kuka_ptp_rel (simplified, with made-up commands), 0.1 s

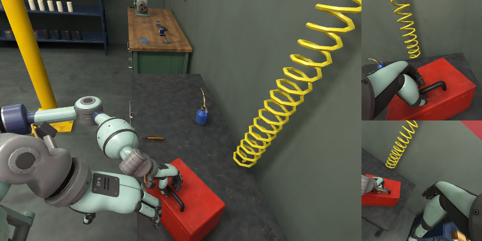R joints 144 41 -105 95 -78 85 -129, 525 -192 1403, 0 0 -100, 100 0 0, 96, tips 15 -12 123, 21 106 124, 4 106 125, -13 107 122. L joints 90 17 -86 84 48 -84 102, 678 21 1107, 16 -21 -96, -87 -49 -4, 27, tips 15 -27 124, 21 -69 125, 4 -70 125, -12 -70 122. Torso joints 478. Camera 554 -398 1808, 21 74 -64, 98 -19 10

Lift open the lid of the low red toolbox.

L: PTP_REL {A1 -0.32, A2 -0.11, A3 -0.11, A4 -0.18, A5 -0.29, A6 0.23, A7 0.09}
L: GRIP(29.8)
L: SET_index({index_x 0.0, index_y -0.1, index_z -1.0})
